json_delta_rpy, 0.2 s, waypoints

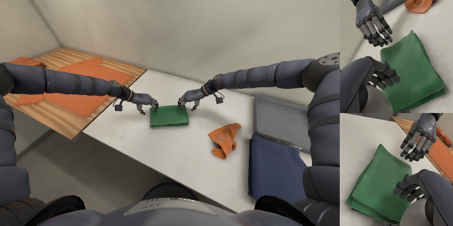R 553 -102 65, -1 16 -99, 0 99 16, 52, tips 15 16 125, 21 82 125, 4 82 125, -12 83 122, -28 85 109. L 534 117 63, 3 -15 -99, -19 97 -16, 51, tips 15 -15 124, 21 -80 125, 4 -82 125, -13 -83 122, -28 -84 109. Base. Head 0 52. Camera 126 0 567, 62 0 -78, 0 -100 0

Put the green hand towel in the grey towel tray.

{"right": {"position": {"x": -1.6, "y": 10.3, "z": -9.9}, "rotation": {"roll": 2.6, "pitch": -0.1, "yaw": 4.0}, "grip": 0.50, "thumb": {"thumb_x": 0.0, "thumb_y": 1.3, "thumb_z": -0.5}, "index": {"index_x": 0.0, "index_y": -2.2, "index_z": -0.1}, "middle": {"middle_x": 0.1, "middle_y": -1.3, "middle_z": 0.0}, "ring": {"ring_x": 0.0, "ring_y": -1.3, "ring_z": 0.0}, "little": {"little_x": 0.3, "little_y": -2.0, "little_z": 0.0}}, "left": {"position": {"x": 1.3, "y": -8.0, "z": -8.6}, "rotation": {"roll": -2.5, "pitch": -0.6, "yaw": -2.9}, "grip": 0.55, "thumb": {"thumb_x": 0.3, "thumb_y": 2.9, "thumb_z": 0.3}, "index": {"index_x": 0.0, "index_y": -0.2, "index_z": 0.0}, "middle": {"middle_x": 0.0, "middle_y": 1.2, "middle_z": 0.0}, "ring": {"ring_x": 0.0, "ring_y": 1.7, "ring_z": 0.0}, "little": {"little_x": 0.0, "little_y": 0.6, "little_z": 0.0}}}
